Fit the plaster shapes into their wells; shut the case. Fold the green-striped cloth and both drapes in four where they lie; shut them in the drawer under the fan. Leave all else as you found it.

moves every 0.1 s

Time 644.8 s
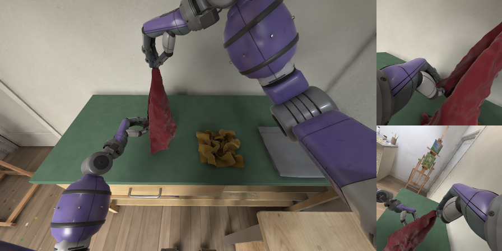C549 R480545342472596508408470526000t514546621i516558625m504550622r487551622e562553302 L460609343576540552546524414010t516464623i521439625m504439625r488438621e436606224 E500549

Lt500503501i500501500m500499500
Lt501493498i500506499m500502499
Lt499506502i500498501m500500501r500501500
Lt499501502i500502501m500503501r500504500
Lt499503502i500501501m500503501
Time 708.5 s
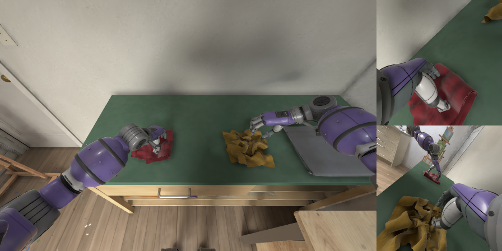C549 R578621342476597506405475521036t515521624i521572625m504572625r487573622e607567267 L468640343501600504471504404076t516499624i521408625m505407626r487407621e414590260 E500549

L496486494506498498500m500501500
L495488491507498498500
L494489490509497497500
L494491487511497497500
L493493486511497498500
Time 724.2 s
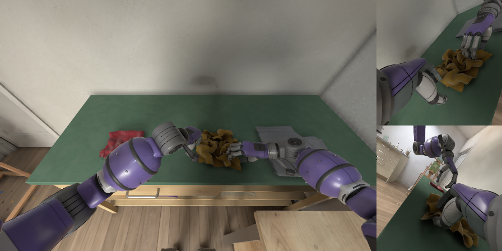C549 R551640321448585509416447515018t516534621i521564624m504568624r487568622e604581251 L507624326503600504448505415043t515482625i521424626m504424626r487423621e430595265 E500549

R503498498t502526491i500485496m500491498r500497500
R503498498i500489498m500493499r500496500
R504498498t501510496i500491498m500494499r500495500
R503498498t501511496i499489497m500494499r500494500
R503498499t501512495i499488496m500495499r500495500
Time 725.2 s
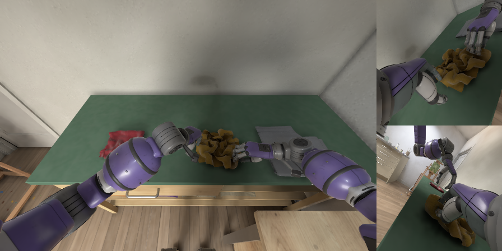C549 R555638320448585509416447515000t517548619i522558624m504555623r487556622e606580250 L507624326503600504448505415043t515482625i521424626m504424626r487423621e430595265 E500549

hold
Rt501516492
Rt501517492r500499500
Ri498482493
Rt501517491m500496498r500499500
Rt501517491m500495499
Ri497481493r500499500
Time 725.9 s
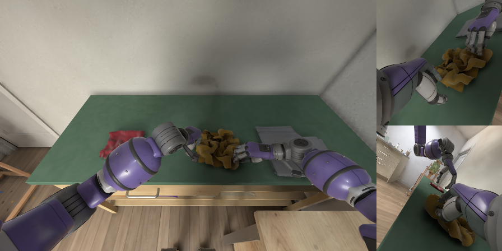C549 R555638319448585509416447515000t518549620i523558625m504551622r487553622e606580249 L507624326503600504448505415043t515482625i521424626m504424626r487423621e430595265 E500549

Rr500499500
Rt501519490i496481492m501496498r500498500
Ri496481492
hold
hold
Rt502520489i498480491r500499500
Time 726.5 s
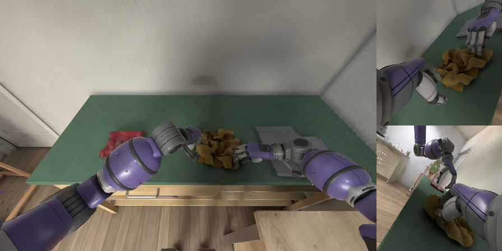C549 R555638319448585509416447515000t517548620i522557626m505551623r487551622e606580249 L507624326503600504448505415043t515482625i521424626m504424626r487423621e430595265 E500549

hold
R500497500
R501493500t501519490i493483492 L499500499501499500500
R502488500i492485493m500496498 L499500497502498499500
R503483500i494484493 L499500496502498499500t500499500i500501500m500501500r500501500
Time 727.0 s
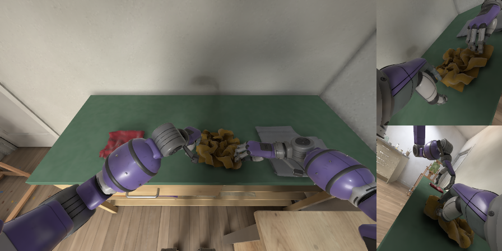C549 R555636319448585509416448515000t515550620i521556625m504551623r487550622e608579249 L507624325503600506449506414043t515482625i521424626m504424626r487423621e430596264 E500549

R503481500i498481492m500495498 L498500496503497499500
R503481500 L498501496503497499500
R501481500500500500500 L498501496503497499500r500501500
R501479500t504519490m501494498r500499500e510487497 L498500497503497499500t500499500i500501500m500501500r500501500
R501480500500501499500i500480491 L498501496503497499500
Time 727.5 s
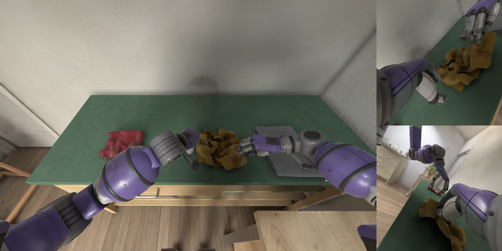C549 R556625319449585509416448515000t514550620i520556626m504552623r487550622e612573247 L506624324505599511454512412041t515482625i521425626m504425626r487425622e429598260 E500549

R501480500500502499500 L498501496503497499500
R500481500 L498500496502497499500t500499500r500501500
R500480501500502500500 L498501496502497498500i500501500m500501500
R500480501500502500500 L498501496503497499500
R500480500500502500500 L498501496503497499500t500499500
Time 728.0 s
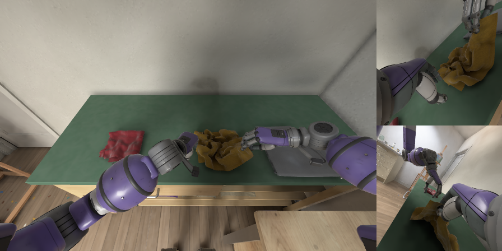C549 R557615320450586511416449518000t514550620i518557626m504552623r487549622e617567245 L505624322506599516459517410039t515481625i521426626m504426626r487426622e428599255 E500549

R499480500500502500500 L499500496503497499500r500501500
R499480501 L499500496503497499500i500501500m500501500
R499480501500502499500 L499501496503497499500t500499500
R500480501500502499500 L498501496503497499500
R500480500500502500500e507484498 L498501496502497499500t499499500r500501500
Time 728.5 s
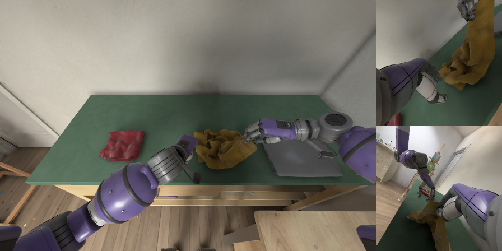C549 R556604320452587512416450521000t514550620i518557626m504552623r487549622e620561243 L504624320507597522464523409037t516480625i521428626m504427625r487426621e428601250 E500549

R499480500500502500500 L498500496502497499500i500501500m500501500
R499480500500502499500 L499500496503498499500t500499500r500501500
R499481500 L498501496503498498500t500498500e497502493
R500480501500502500500 L498501496503497498500m500501500r500501500e497502493
R500480501500502500500 L498501496503497499500i500501500r500501500
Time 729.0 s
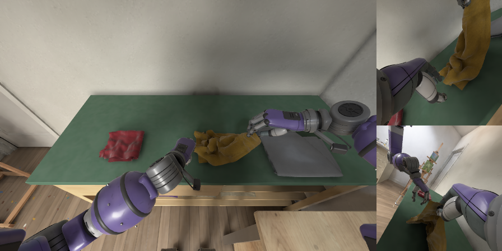C549 R556594320453587514416451524000t514550620i518557626m504552624r487549622e623554242 L503624318508596527470528409034t515478625i521428626m504428625r488428621e427602246 E500549

R500479500500502499500 L499500496503497499500
R499481500 L498501496503497499500m500501500r500501500
R499482500500502500500 L498501497502497499500
R500484501500502500500 L498500497502497499500
R500488501 L499500497
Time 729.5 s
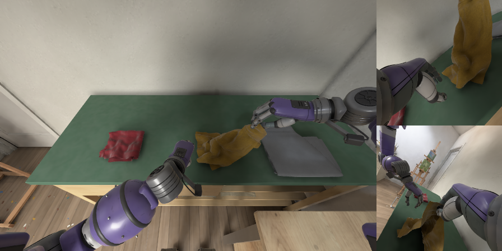C549 R556584320454588515417452527000t514550620i518557626m504552624r487549622e625548241 L502625316509594532475533409033t515477625i521429625m504430625r488429621e427603242 E500549

R500491501 L500500498501499500500
R500495500500501500500 L500500500501499500500
R500498500
hold
hold
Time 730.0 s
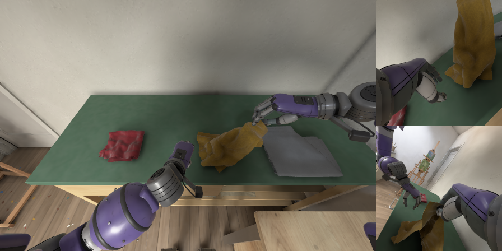C549 R556581321454588516417452528000t514550620i518557626m504552624r487549622e625547241 L502624316508594533476534409033t515477625i521429625m504430625r488429621e427603241 E500549

hold
hold
hold
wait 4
R498497501500501499500 L498499500500500499500
R496494502500503499500 L497498500500501498500t500499500
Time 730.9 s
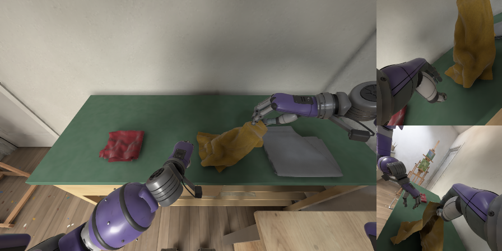C549 R555580321455588516417452529000t514550620i518557626m504552624r487549622e625547241 L501624316509594533477534409033t515477625i521429625m504430625r488429621e427603240 E500549

R494490504500506500500 L495497501499501496500
R493488505500507500500 L494496502499501495500
R493487505500507500500 L494496502499501495500
R493488505500507500500 L494496502499502496500
R493487505500508500500 L494496502499502496500
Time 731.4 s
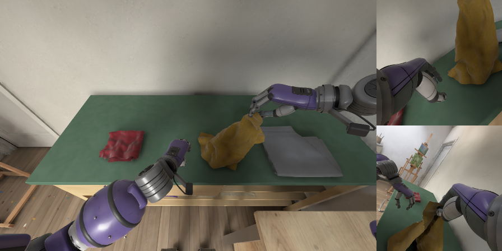C549 R552574324457588521421452539000t514550620i518557626m504552624r487549622e626544241 L499622317518593531477534409032t515477625i521429625m504430625r488429621e422601240 E500549

R492487505500508500500 L494495503499501495500
R492487505500507500500 L494495502499501495500
R493487506500507500500 L494496502499501495500i500501500
R493488505500508500500 L493496502499501495500
R493487505500508500500 L494496502499502495500
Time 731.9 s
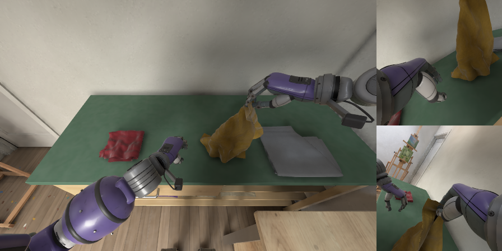C549 R548567326461588527427453550000t515550621i517558626m504551624r487549622e626542242 L496620318527592529478535409032t515477625i521430625m504430625r488429621e416598240 E500549

R492487505500507500500t504520489i502477490 L494496502499502495500
R492488506500507500500 L494495502499501495500
R492489506500508500500 L494495502499501495500
R492489505500508500500 L494496502499501495500
R492489505500508500500t502520489 L494496503499501496500
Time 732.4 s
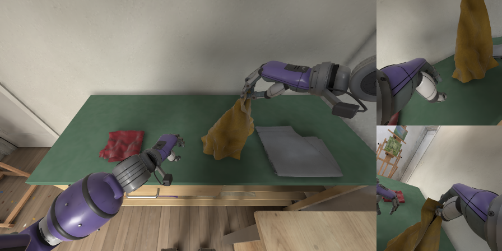C549 R544561330465588532435453559000t517550621i523557626m504551624r487549622e625542245 L493617319536590526479535409032t515477625i521430625m504430625r488429621e410595240 E500549

R493490505500508500500 L493496502498502496500r500501500
R492490505500509500500 L494496502499502495500
R492490506500509500500 L494497502499501495500
R492490506500509500500e495505514 L494497502499501495500
R493490506500509500500 L494496502499501495500
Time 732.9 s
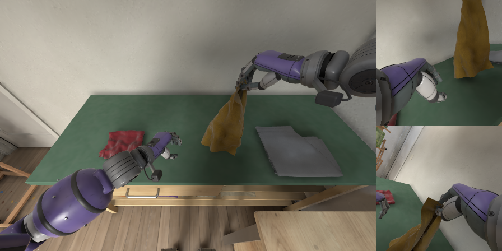C549 R540556333471588537445453569000t517550621i524557626m504551624r487549622e623545251 L490615320544587523480535408032t515477625i521430625m504430625r488430621e405591240 E500549

R492490506500509500500 L494495502499502495500
R492491506500509500500m500494497 L494496502499502495500
R492490507501510500500 L494496503499501495500
R492490506501510500500 L493496503499501495500t500499500m500501500
R492490506500509500500 L494496502499501495500
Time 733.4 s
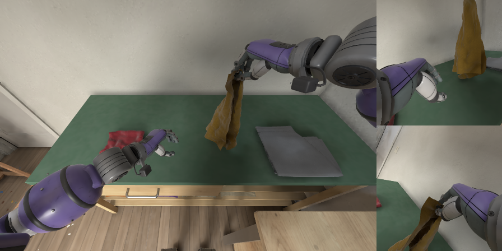C549 R536550336477588542458452577000t517550621i524557626m504550624r487549622e618549261 L487613321552583520480535408031t515476625i521430625m504430625r488430621e400586241 E500549

R492491506500509500500 L494496502499501496500
R492491506500509499500m501494497 L494496502499502496500
R492490506500509499500 L494495503499502495500
R493492506500508500500 L495496502499501495500
R494493505500507500500 L495497501499501496500
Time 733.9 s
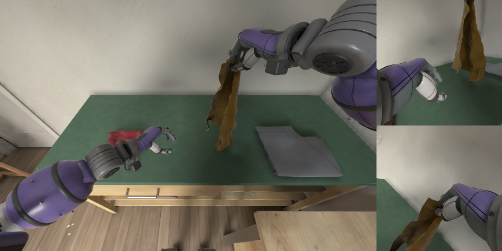C549 R533546340484588545471452583000t517550621i524557626m504550624r487549622e611551273 L485610322559579517481535408030t515476625i521430625m504431625r488430621e396581241 E500549

R496495503500505500500 L496498501
R497495502500503500500 L497499501499500498500
hold
hold
hold
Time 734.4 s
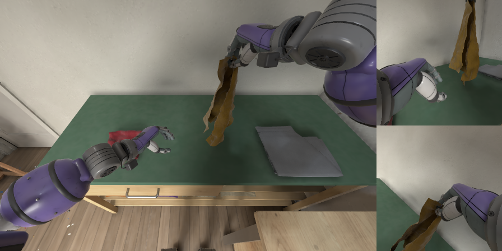C549 R532544340486588545474452584000t517550621i524557626m505550624r487549622e608551277 L484610322561577516482534408030t515476625i521430625m504431625r488430621e394580241 E500549

hold
hold
hold
hold
hold
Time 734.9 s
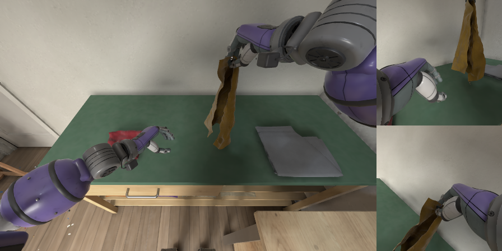C549 R532544340486588545474452584000t517550621i524557626m505550624r487549622e608551277 L484610322561577516482534408030t515476625i521430625m504431625r488430621e394580241 E500549

hold
hold
hold
hold
hold
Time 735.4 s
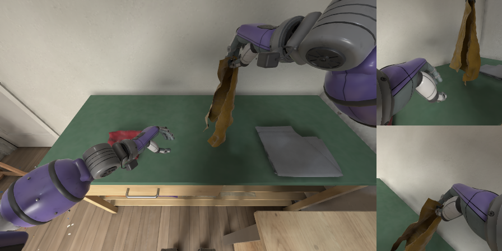C549 R532544340486588545474452584000t517550621i524557626m505550624r487549622e608551277 L484610322561577516482534408030t515476625i521430625m504431625r488430621e394580241 E500549

hold
hold
hold
hold
hold
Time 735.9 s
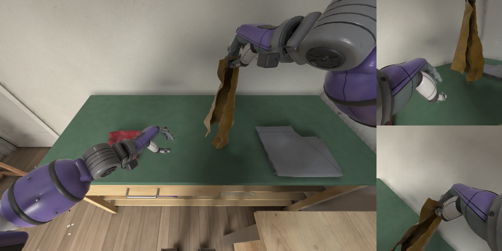C549 R532544340486588545474452584000t517550621i524557626m505550624r487549622e608551277 L484610322561577516482534408030t515476625i521430625m504431625r488430621e394580241 E500549

hold
hold
hold
hold
hold
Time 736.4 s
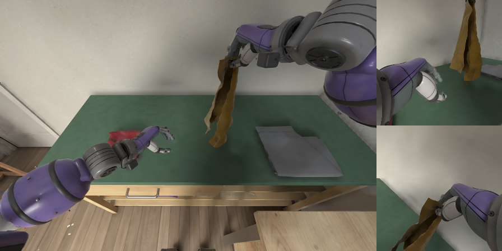C549 R532544340486588545474452584000t517550621i524557626m505550624r487549622e608551277 L484610322561577516482534408030t515476625i521430625m504431625r488430621e394580241 E500549

hold
hold
hold
hold
hold
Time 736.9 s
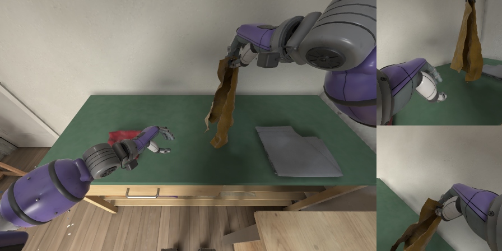C549 R532544340486588545474452584000t517550621i524557626m505550624r487549622e608551277 L484610322561577516482534408030t515476625i521430625m504431625r488430621e394580241 E500549

hold
hold
hold
hold
hold
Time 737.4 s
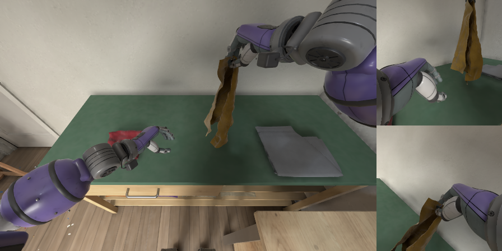C549 R532544340486588545474452584000t517550621i524557626m505550624r487549622e608551277 L484610322561577516482534408030t515476625i521430625m504431625r488430621e394580241 E500549

hold
hold
hold
hold
hold
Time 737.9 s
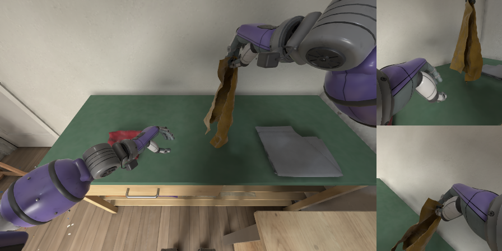C549 R532544340486588545474452584000t517550621i524557626m505550624r487549622e608551277 L484610322561577516482534408030t515476625i521430625m504431625r488430621e394580241 E500549

hold
hold
hold
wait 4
L504500501501498498500
L508500502501495494500i500501500
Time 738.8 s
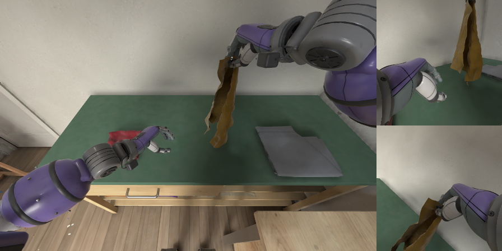C549 R532544340486588545474452584000t517550621i524557626m505550624r487549622e608551277 L485610322562577517483535408030t515476625i521430625m504431625r488430621e395581241 E500549

L511501502501491491500
L513501503502489489500
L514501503502488488500
L515501503502488488500m500501500r500501500
L515502503502488489500
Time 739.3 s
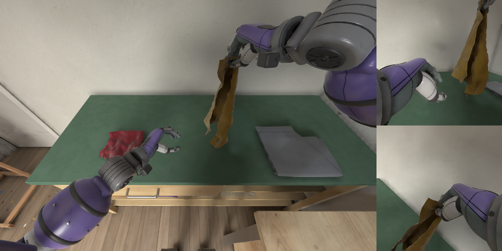C549 R532544340486588545474452584000t517550621i524557626m505550624r487549622e608551277 L492610324571563532507538408030t515476625i521431625m504431625r488430621e412596229 E500549

L515502504503487488500
L515501504503488488500
L514501503502489489500e550513477
L509501502501492493500e525505490
Le498500502
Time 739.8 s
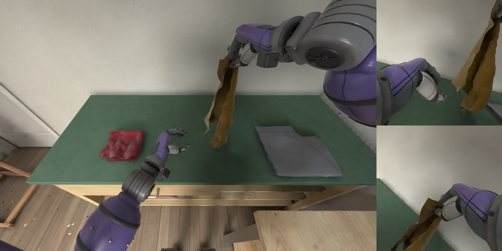C549 R532544341486588546474452584000t517550621i524557626m505550624r487549622e607551277 L499610327574547548533538413029t515476625i521431625m504432625r488431621e435606218 E500549

Le481497510
Le478495514
Le477493515
Le476492517
Le475491519
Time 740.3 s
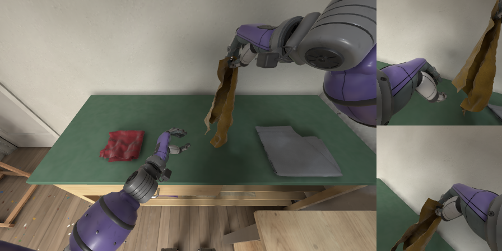C549 R532544341486588545474452584000t517550621i524557626m505550624r487549622e608551277 L499610327573547549533538414029t515476625i521431625m504432625r488431621e424603225 E500549

L500500500e475490522
L502500500500499498500t500499500e484493518
L508500502501495494500e511505500
L514501503502491490500e537516484
L517502503501490490500e546517481
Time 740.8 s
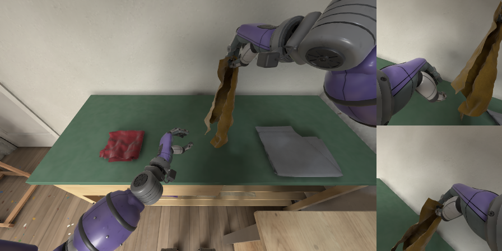C549 R532544341486588545474452584000t517550621i524557626m505550624r487549622e608551277 L502610328573541554542536417029t515475625i521431625m504432625r488431621e425603227 E500549

L518503504501493493500e542512486
L518501506501496496500e532508496
L518502506e522505504
L516502506e515503507
L514500505
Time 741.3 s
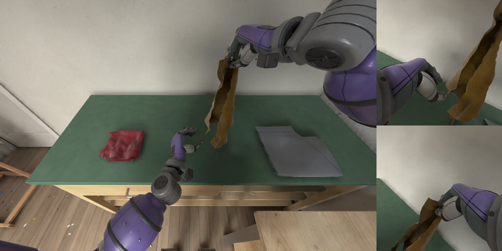C549 R532544341486588545474452584000t517550621i524557626m505550624r487549622e608551277 L511611331572535560550534420029t515475625i521431625m504432625r488431621e440607226 E500549

L510501503
L506502502e501501507
L503500502
hold
hold
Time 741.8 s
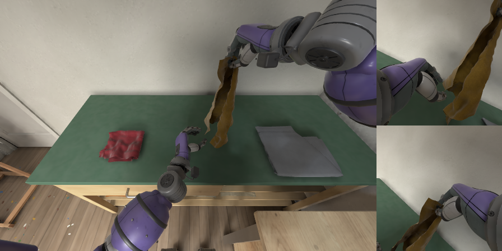C549 R532544341486588545474452584000t517550621i524557626m505550624r487549622e608551277 L514611332572535560550534420029t515475625i521431625m504432625r488431621e442608228 E500549

hold
hold
L504500501
L508500503
L511500506
L511501509
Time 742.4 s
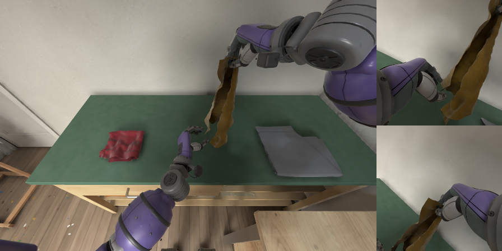C549 R532544341486588545474452584000t517550621i524557626m505550624r487549622e608551277 L517611333572535560550534420029t515475625i521431625m504432625r488431621e445608230 E500549

L510502510
L510502510
L508502510
L507502510
L505502510
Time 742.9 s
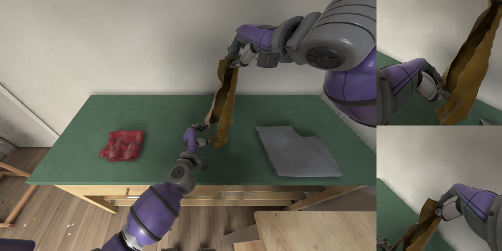C549 R532544341486588545474452584000t517550621i524557626m505550624r487549622e608551277 L522612338572535560550534420029t515475625i521431625m504432625r488431621e450608234 E500549

L504501509
L503502507
L502501505
L501500503e499499506
L501500501
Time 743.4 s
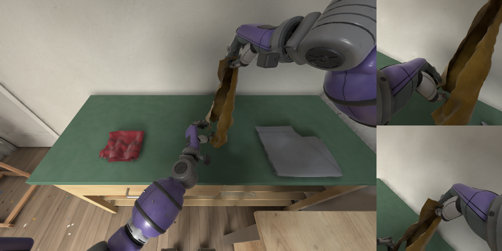C549 R532544341486588545474452584000t517550621i524557626m505550624r487549622e608551277 L523612342572535560550534420029t515475625i521431625m504432625r488431621e452608237 E500549

hold
Lt500497500i500503500m500503500r500502500
Lt500493498i500503499m500502499r500506500
Lt501483496i500509498m500505499r500506500
Lt500496499i500502500m500501500r500503500
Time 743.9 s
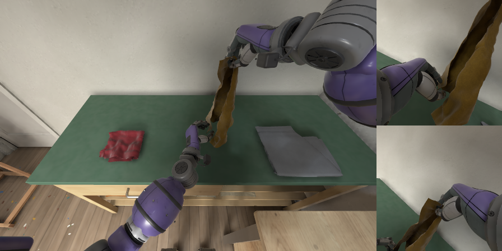C549 R532544341486588545474452584000t517550621i524557626m505550624r487549622e608551277 L523613342572535560550534420018t516468623i521435625m504434625r488436621e452608238 E500549

Lt500493498i500504499m500502499r500503500
Lt499505502i500500501m500502501r500501500
Lt500496499i500503499m500502499r500503500
Lt502485494i500509497m500505498
Lt503473488i500515494m500508497r500503500
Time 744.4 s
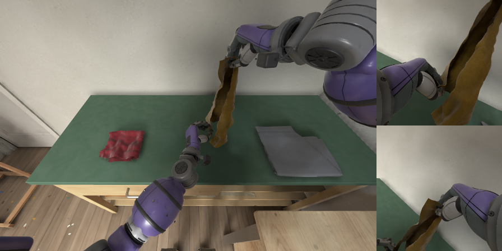C549 R532544341486588545474452584000t517550621i524557626m505550624r487549622e608551277 L523613342572535560550534420006t516461622i521441624m504438624r488439621e452608238 E500549

Lm500507498
Lt502483492r500502500
Lt502483492i499513496m500505499r500502500
Lt502483492r500502500
Li498515495m500504499r500502500
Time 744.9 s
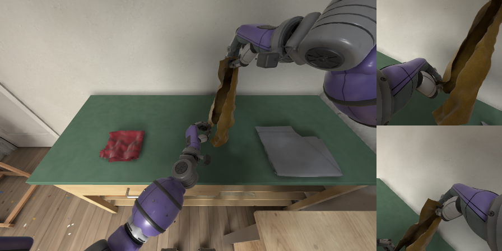C549 R532544341486588545474452584000t517550621i524557626m505550624r487549622e608551277 L523613342572535560550534420000t516454620i522442624m504444623r488442621e452608238 E500549

Lt503482491i498516494m501505498r500503500
Lt503481491r500503500
hold
Li500517493m500505498
Lt504480490m500506498r500501500
